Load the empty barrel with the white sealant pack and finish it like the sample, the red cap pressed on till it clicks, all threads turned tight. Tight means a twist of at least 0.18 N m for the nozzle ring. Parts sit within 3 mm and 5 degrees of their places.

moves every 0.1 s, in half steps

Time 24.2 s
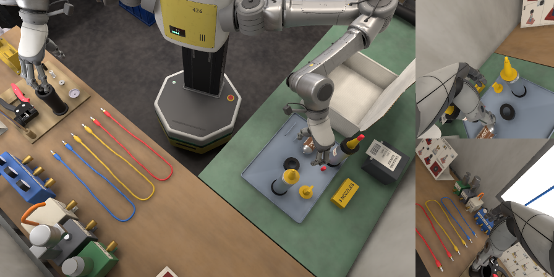C565 R389673381500600500471500404104t509490633i525612635m507613635r489613631e342664459 L589712337499600501452499588079t511497634i525403636m507403636r489457571e633653428

L507596513499438497500
L504600509499444497500
L502600505500452500500
L500584504500468500500e477514439
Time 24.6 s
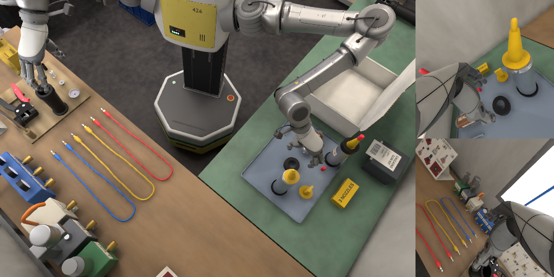C565 R389673381500600500471500404104t509490633i525612635m507613635r489613631e342664459 L590736339499600500418499557077t511496634i525403636m507403636r489457571e629655414

L500562504501484498500
L500530504
L500510504
hold
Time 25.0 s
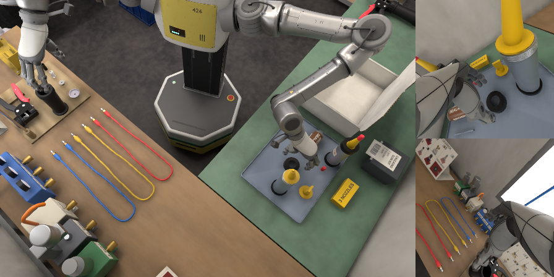C565 R389673381500600500471500404104t509490633i525612635m507613635r489613631e342664459 L590744339500600501414500551077t511496634i525403636m507403636r489457571e627657409

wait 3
L500498500
hold
hold
L499498502
hold
hold
L491476491t500499500i500502500m500503500
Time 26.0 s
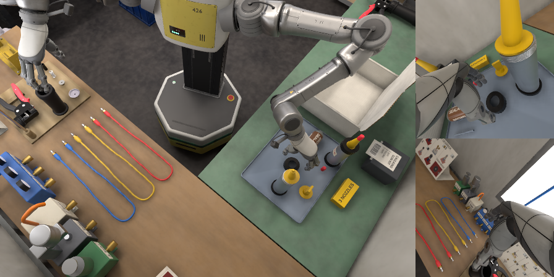C565 R389673381500600500471500404104t509490633i525612635m507613635r489613631e342664459 L590744339500600501414500551077t511496634i525403636m507403636r489457571e627657409

L484452480499500497500t501495500i500506500m500505500
L476430468499500493500t501492500i500509500
L472420464500500488500t501492500i500504500m500505500
L471416461502500485500t500498500i500503500m500505500
